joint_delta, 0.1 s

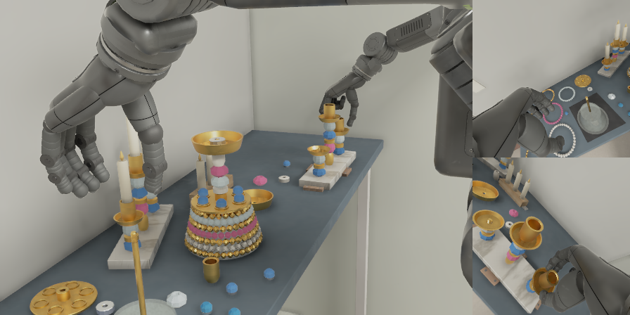R joints 29 93 -54 78 129 -37 -50, 375 -611 114, -1 0 -100, 97 23 -1, 36, tips 15 21 125, 24 72 125, 6 72 125, -10 40 66, -21 39 59. L joints 48 117 -43 120 113 -50 13, 326 433 337, 1 -20 -98, -100 0 -1, 47, tips 15 -16 124, 21 -78 126, 4 -78 125, -12 -78 122, -27 -80 109. Torso joints 363. Base. Camera 13 841 518, 40 -86 -32, -91 -41 -5

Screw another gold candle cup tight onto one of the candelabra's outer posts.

R549426533369527291248500t500500500i500500500m500500500r500500500l501500499 L500500500500500500500501t500500500i500500500m500500500r500500500l500500500 B500500500
